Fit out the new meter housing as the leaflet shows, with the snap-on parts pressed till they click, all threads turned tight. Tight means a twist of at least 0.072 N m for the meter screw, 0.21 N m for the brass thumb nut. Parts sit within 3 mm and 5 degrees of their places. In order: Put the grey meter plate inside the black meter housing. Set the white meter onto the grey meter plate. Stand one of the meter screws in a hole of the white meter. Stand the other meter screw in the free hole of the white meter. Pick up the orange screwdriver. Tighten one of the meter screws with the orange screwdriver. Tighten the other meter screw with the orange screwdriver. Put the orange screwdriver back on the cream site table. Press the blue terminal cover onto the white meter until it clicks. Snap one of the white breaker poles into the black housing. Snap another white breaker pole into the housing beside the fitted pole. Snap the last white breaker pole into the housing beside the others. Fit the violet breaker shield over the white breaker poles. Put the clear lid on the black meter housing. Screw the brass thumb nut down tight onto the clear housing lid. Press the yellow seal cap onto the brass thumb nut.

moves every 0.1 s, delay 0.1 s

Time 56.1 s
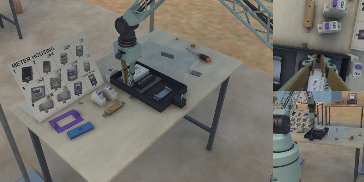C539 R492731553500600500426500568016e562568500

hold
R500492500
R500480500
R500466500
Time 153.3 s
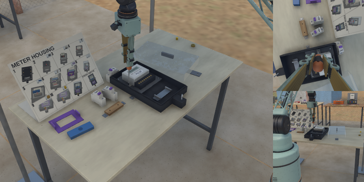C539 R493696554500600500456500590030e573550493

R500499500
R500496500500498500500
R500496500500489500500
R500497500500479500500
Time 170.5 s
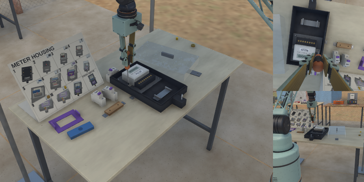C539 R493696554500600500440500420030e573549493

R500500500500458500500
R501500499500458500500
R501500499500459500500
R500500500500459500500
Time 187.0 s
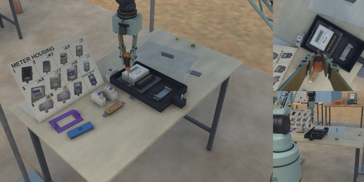C539 R493696553500600500596500470030e573549493

R500499500500459500500
R500500500500459500500
R500500500500460500500
R500500500500465500500
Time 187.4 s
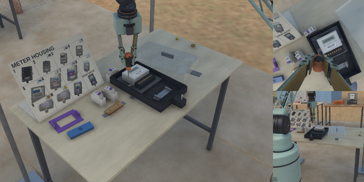C539 R493696553500600500593500537030e573549493

R500500500500472500500
R500503501500484500500
R500506500500496500500
R500506500500511500500
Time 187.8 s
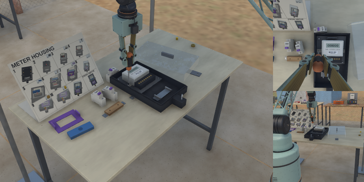C539 R493697553500600500575500566030e572550493

R500504500500523500500
R500503500500533500500
R500503500500539500500
R500503499500542500500
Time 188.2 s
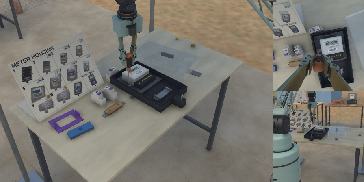C539 R493697553500600500591500542030e572550493

R500503500500543500500
R500503500500543500500
R500503500500543500500
R500503500500543500500
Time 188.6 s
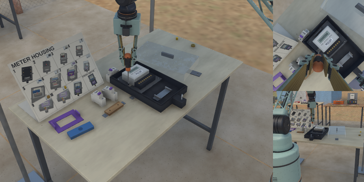C539 R493697553500600500597500475030e572550493

R500503500500543500500
R500503500500543500500
R500503500500543500500
R500503500500543500500
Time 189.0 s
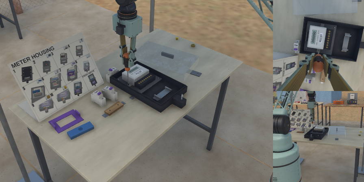C539 R493697553500600500564500423030e572550493

R500503500500543500500
R500503500500543500500
R500503500500543500500
R500503500500543500500
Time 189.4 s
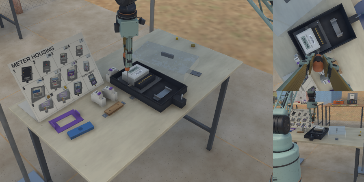C539 R493697554500600500507500400030e572550493

R500503500500543500500
R500503500500543500500
R500503500500543500500
R500503501500543500500
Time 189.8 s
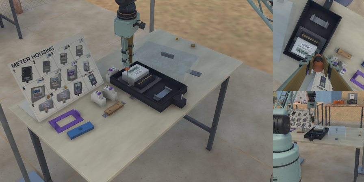C539 R493697554500600500448500415030e572550493

R500503501499543500500
R501503500500544500500
R501503500500543501500
R501503499500543500500
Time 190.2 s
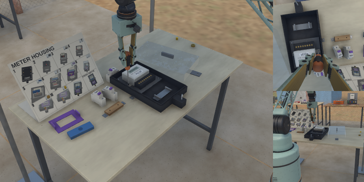C539 R493697554500600500408500462030e572550493

R500503500500543500500
R500503500500543500500
R501503500500543501500
R501503500499543501500
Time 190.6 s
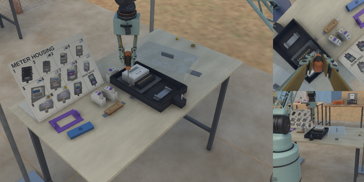C539 R493697554500600501401500515030e572550493

R500503500500544500500
R500503499500542500500
R500503499500536500500
R501503500500526501500
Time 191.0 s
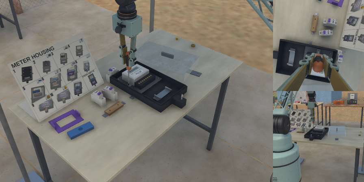C539 R493697554501600500431500573030e572550493

R500503500500514501500
hold
hold
R500502500500500500500
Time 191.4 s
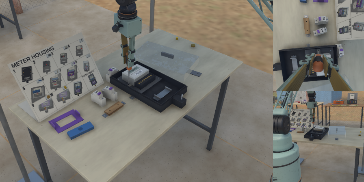C539 R493697554500600500443500582030e572550493

R500501500500498500500
R500501500500497500500
R500498500500497500500
R500490500500498500500
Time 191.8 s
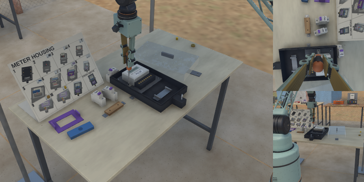C539 R493697554500600500440500580030e572550493

R501479501
R504467503498500501500
R510462506495502503500
R523469514488506507500
